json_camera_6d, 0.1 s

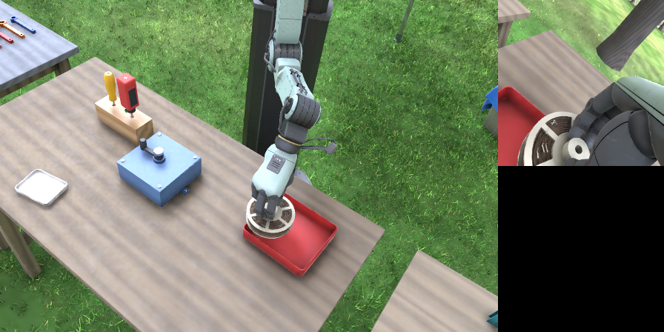R 59 106 1136, -8 67 74, -54 59 -60, 23, tips 20 35 148, 31 76 150, 8 76 150, -14 51 68. Camera 1021, 7 -67 -74
{"arm": {"position": [0.059, 0.106, 1.136], "rotation": [0.839, 0.446, -0.313, -0.538, 0.594, -0.598], "gripper": 0.023, "thumb": [0.020, 0.035, 0.148], "index": [0.031, 0.076, 0.150], "middle": [0.008, 0.076, 0.150], "ring": [-0.014, 0.051, 0.068]}}

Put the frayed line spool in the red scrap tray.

{"arm": {"position": [0.103, 0.118, 1.137], "rotation": [0.840, 0.441, -0.315, -0.537, 0.598, -0.595], "gripper": 0.008, "thumb": [0.022, 0.052, 0.143], "index": [0.029, 0.067, 0.147], "middle": [0.008, 0.068, 0.146], "ring": [-0.014, 0.051, 0.067]}}
